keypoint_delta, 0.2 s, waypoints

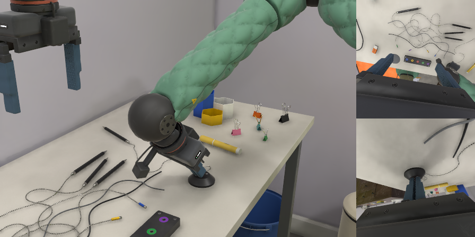R 44 449 783, 43 78 45, -72 0 69, 3. L -198 204 587, -1 100 0, 50 1 86, 110. Camera 482, 0 39 92, 100 0 0

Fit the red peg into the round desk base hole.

R517484520465531467472531460 L501500500500499501499500501
